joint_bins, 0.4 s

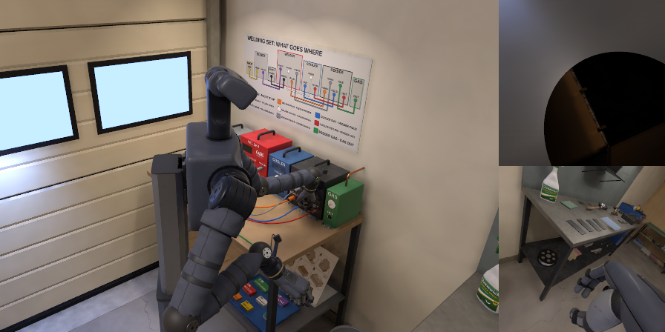R joints -33 30 -28 143 -30 -78 75, 290 -200 984, 16 10 -98, 86 -50 9, 23, tips 15 28 124, 24 66 126, 6 66 125, -10 41 66, -22 39 60. L joints 28 16 19 58 -9 -85 105, 542 491 872, 36 -26 -90, 52 -74 42, 10, tips 14 -34 124, 24 -58 125, 7 -59 125, -10 -43 56, -22 -41 51. Torso joints 884. Base. Camera -26 -1143 1938, 13 89 -44, 99 -14 3

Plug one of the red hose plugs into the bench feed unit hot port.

129 128 128 128 128 127 128 61 128 128 128 128 128 128 128 128 128 128 128 128 128 128 128 129 128 128 127 128 129 128 42 128 141 132 130 119 130 128 120 130 128 128 128 128 128 128 128 128 128 128
